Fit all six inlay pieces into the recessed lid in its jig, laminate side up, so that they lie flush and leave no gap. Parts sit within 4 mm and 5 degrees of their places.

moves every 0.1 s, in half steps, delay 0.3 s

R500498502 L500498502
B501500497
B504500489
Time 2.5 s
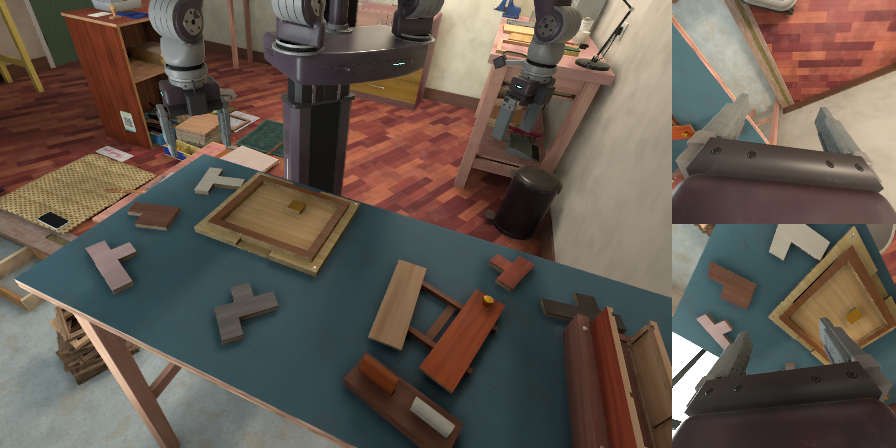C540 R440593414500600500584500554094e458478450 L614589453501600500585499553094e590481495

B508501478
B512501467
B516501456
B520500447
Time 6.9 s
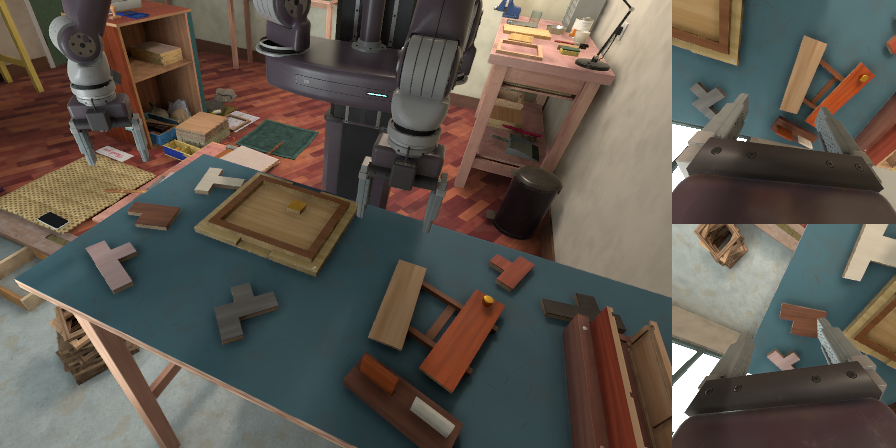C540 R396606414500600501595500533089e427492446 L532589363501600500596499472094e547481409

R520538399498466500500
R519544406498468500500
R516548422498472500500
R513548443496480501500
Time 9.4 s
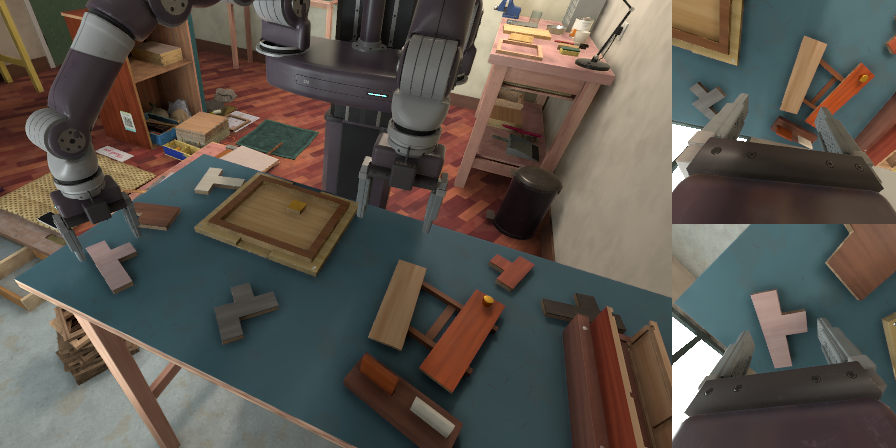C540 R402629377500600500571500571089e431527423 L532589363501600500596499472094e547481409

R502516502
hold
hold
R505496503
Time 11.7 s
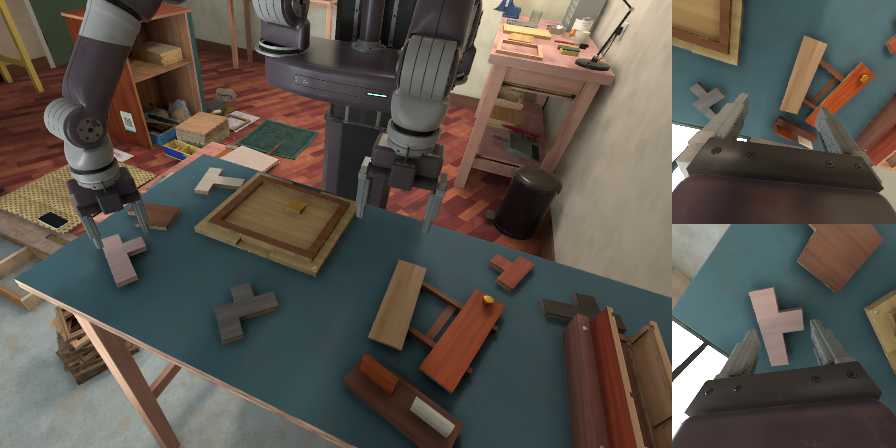C540 R413623384499600499583501555071e438510426 L532589363501600500596499472094e547481409

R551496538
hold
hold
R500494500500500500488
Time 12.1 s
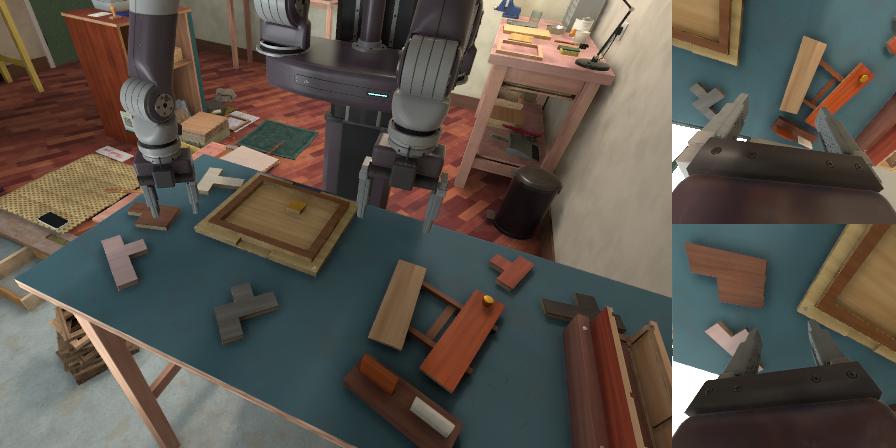C540 R432620399499600499597501522065e446500429 L532589363501600500596499472094e547481409

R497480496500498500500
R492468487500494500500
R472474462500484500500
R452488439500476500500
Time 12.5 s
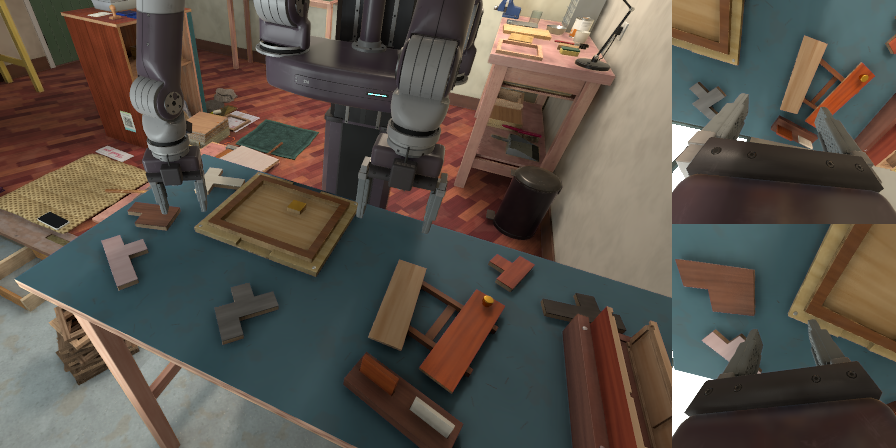C540 R432620399500600500598500522053e446499429 L532589363501600500596499472094e547481409

R442502430500472500500
R442510428500470500500
R444516430498470502500
R445520434498472502500
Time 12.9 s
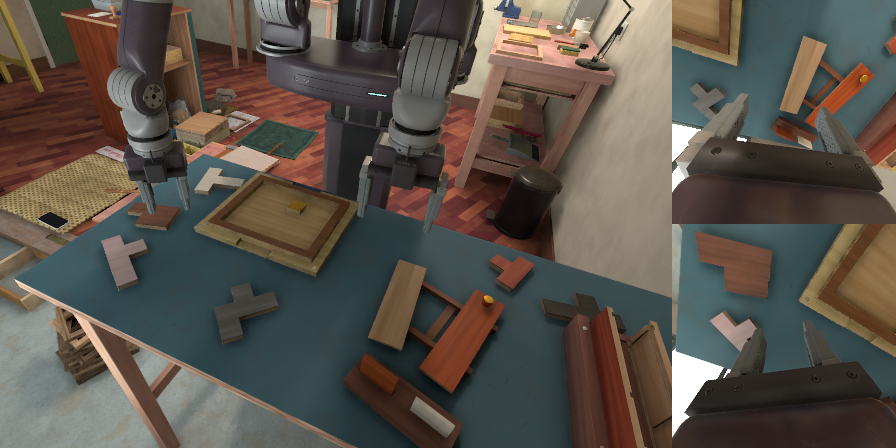C540 R426616391500600500595500532053e443501428 L532589363501600499596499472094e547481409

R455526445498476502500
R465530457498482500500
R482530475498490500500
R494526491498496502500
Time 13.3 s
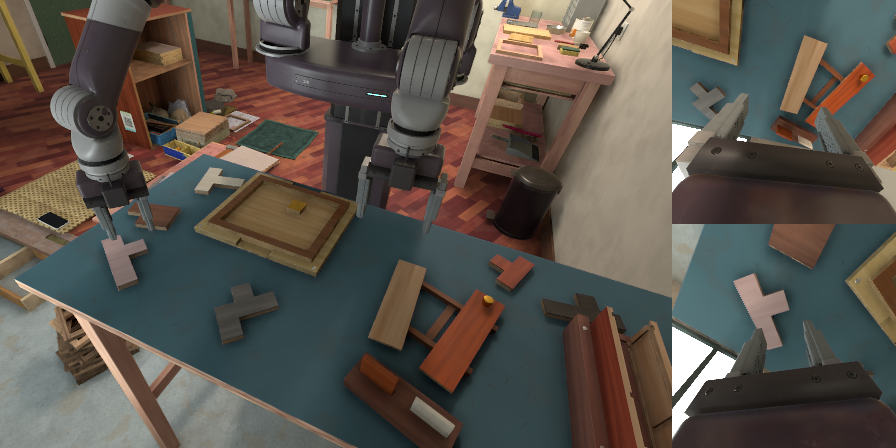C540 R413619376500600501586499552053e438515423 L532589363501600499596499472094e547481409

R502514500
R502502502
hold
hold
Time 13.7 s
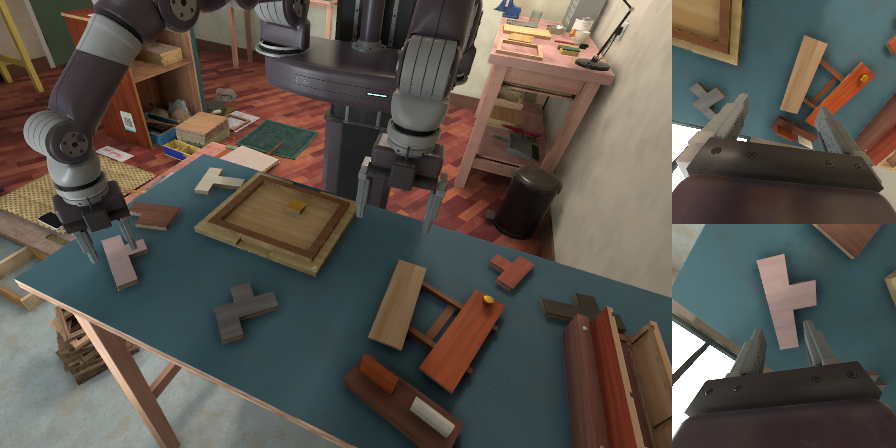C540 R408627370500600501580499559053e435528420 L532589363501600500596499472094e547481409

hold
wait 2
R505506503
R505518505
R505526505
